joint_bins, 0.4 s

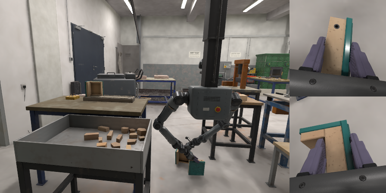R joints 34 8 -106 54 7 2 -132, 374 123 186, 28 74 -61, 94 -35 0, 44. L joints 20 35 -104 84 3 4 -163, 145 -1 190, 2 -80 -60, -100 -2 0, 44. Torso joints 18. Base. Camera -1402 505 1141, 98 3 -18, 3 -100 1

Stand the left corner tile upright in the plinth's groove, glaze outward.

133 137 128 150 125 116 128 93 130 134 128 142 127 121 128 94 128 128 128 128
